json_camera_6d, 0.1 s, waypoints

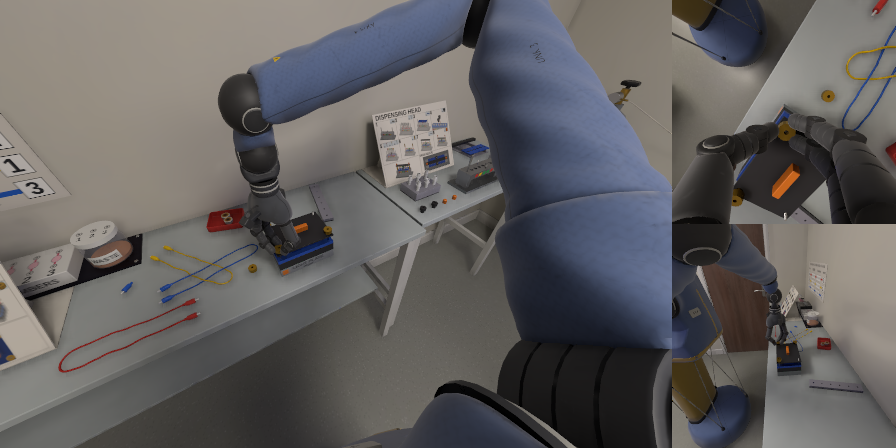R -151 59 648, 0 75 67, -87 -33 37, 12, tips 0 -18 176, 15 14 177, -15 18 178. Base. Camera 593, 0 -75 -66
{"arm": {"position": [-0.151, 0.059, 0.648], "rotation": [-0.499, 0.578, -0.645, -0.867, -0.329, 0.375], "gripper": 0.012, "thumb": [0.000, -0.018, 0.176], "index": [0.015, 0.014, 0.177], "middle": [-0.015, 0.018, 0.178]}, "base": [0.000, 0.000, 0.000]}

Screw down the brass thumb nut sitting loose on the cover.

{"arm": {"position": [-0.152, 0.059, 0.648], "rotation": [-0.644, 0.509, -0.570, -0.765, -0.426, 0.484], "gripper": 0.000, "thumb": [0.000, -0.002, 0.169], "index": [0.015, 0.006, 0.174], "middle": [-0.015, 0.004, 0.173]}, "base": [0.000, 0.000, 0.000]}
